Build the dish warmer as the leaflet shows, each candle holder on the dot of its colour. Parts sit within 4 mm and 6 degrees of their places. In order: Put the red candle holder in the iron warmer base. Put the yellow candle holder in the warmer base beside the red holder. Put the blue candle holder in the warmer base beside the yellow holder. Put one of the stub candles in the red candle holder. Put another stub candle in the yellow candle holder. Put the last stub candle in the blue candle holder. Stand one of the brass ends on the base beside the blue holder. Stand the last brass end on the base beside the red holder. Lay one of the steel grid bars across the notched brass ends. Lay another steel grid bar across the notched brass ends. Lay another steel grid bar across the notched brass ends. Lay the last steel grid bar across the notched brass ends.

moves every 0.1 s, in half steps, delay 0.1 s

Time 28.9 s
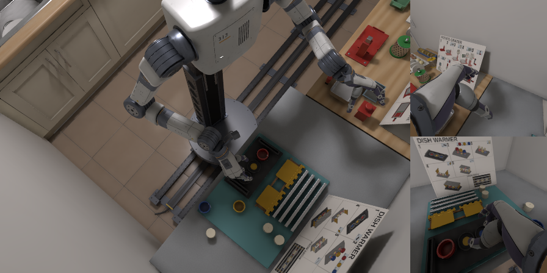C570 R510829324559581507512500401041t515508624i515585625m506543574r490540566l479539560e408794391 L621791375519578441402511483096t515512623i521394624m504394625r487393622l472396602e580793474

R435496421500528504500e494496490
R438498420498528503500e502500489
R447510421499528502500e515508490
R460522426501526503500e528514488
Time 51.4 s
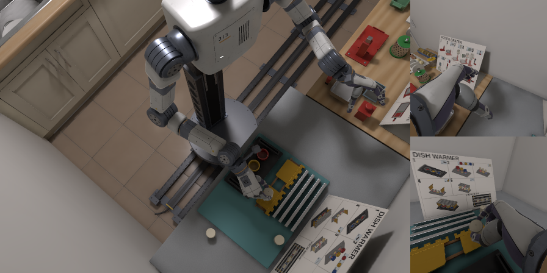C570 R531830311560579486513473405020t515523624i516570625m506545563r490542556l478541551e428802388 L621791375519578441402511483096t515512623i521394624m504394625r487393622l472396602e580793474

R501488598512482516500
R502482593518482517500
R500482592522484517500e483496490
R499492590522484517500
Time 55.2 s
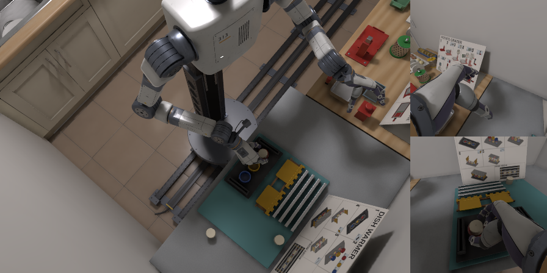C570 R529839348557578523537500407032t515514624i515579625m506543572r490541563l479539556e415797390 L621791375519578441402511483096t515512623i521394624m504394625r487393622l472396602e580793474

R469432473500506500500r500500502l500500502
R453444454500514500500r500500501l500500501
R437474438499520502500l501500501
R429494427499524502500
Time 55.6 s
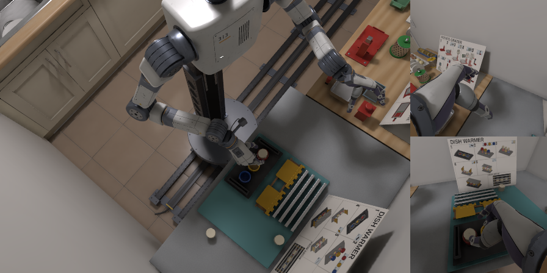C570 R521827340559579519530500405032t515514624i515579625m506543574r490540566l478539559e408794388 L621791375519578441402511483096t515512623i521394624m504394625r487393622l472396602e580793474

R428502424500524500500
R428502424500524500500
R428502424499524502500e474482497
R427504426499526502500e477484496
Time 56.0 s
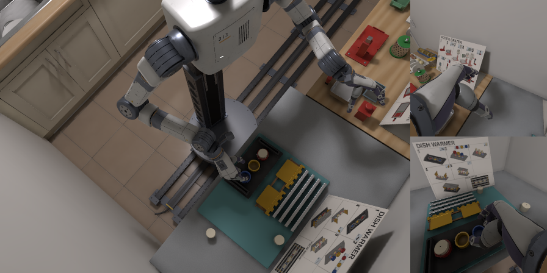C570 R505827323561579508513500401032t515514624i515579625m506543574r490540566l479539560e401790387 L621791375519578441402511483096t515512623i521394624m504394625r487393622l472396602e580793474

R428504424499526502500e483488497
R427504423499526502500
R427504426499524502500
R429502427499524502500
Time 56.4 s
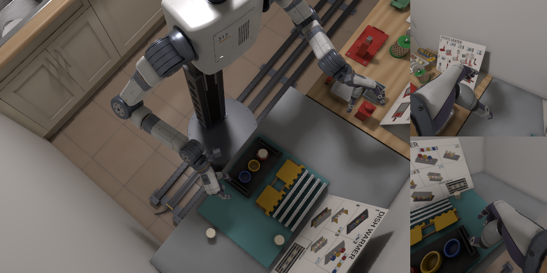C570 R489828306560580496493500400032t515514624i515579625m506543574r490540566l479539560e398787386 L621791375519578441402511483096t515512623i521394624m504394625r487393622l472396602e580793474

R430502425499526502500
R428502424499526502500
R428502424499524502500e499498478
R434510423499524502500e504502472
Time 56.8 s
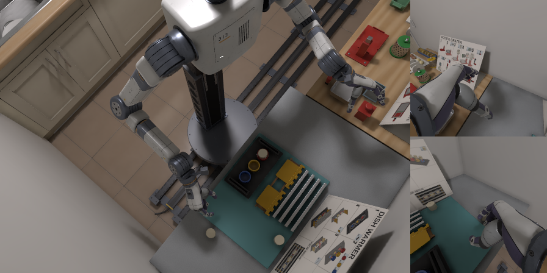C570 R473828289558580485475499403032t515514624i515579625m506543574r490540566l479539560e397787383 L621791375519578441402511483096t515512623i521394624m504394625r487393622l472396602e580793474

R445520424499524502500e520512473
R468532435500520500500
R499540458500510500500
R515534481499504502500
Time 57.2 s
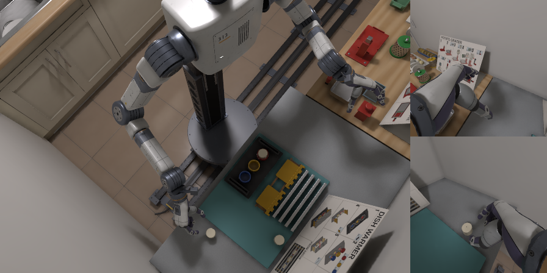C570 R464833274555580476461500408032t515514624i515579625m506543574r490540566l479539560e403790378 L621791375519578441402511483096t515512623i521394624m504394625r487393622l472396602e580793474

R510516494
hold
hold
hold
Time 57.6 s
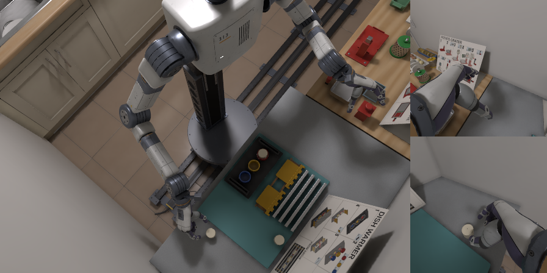C570 R465837272554580475460499408032t515514624i515579625m506543574r490540566l479539560e406791377 L621791375519578441402511483096t515512623i521394624m504394625r487393622l472396602e580793474

hold
hold
hold
R511514497
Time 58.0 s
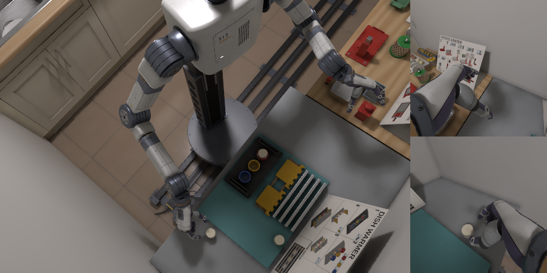C570 R465837272554580475460499408032t515514624i515579625m506543574r490540566l479539560e406791378 L621791375519578441402511483096t515512623i521394624m504394625r487393622l472396602e580793474

R522530494
R527538490
R528540488
R522534490
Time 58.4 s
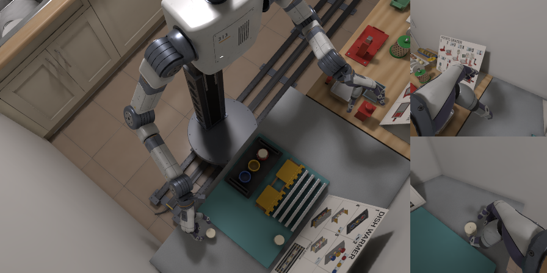C570 R470843271554580475460499408032t515514624i515579625m506543574r490540566l479539560e413795376 L621791375519579441402511483096t515512623i521394624m504394625r487393622l472396602e580793474

R517526494
R509514496
hold
hold
